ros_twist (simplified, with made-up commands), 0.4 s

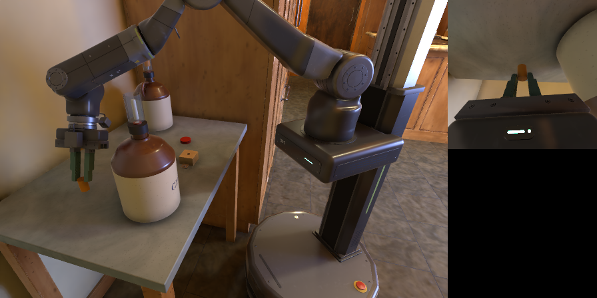R 766 -97 89, 22 40 -89, -88 47 -1, 21. Camera 631 510 460, -34 -80 -50, -92 39 0

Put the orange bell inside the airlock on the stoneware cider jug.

twist: {linear: {x: -0.024, y: 0.011, z: 0.238}, angular: {x: 0.01, y: 0.01, z: -0.56}}
gripper: {position: 0.017}
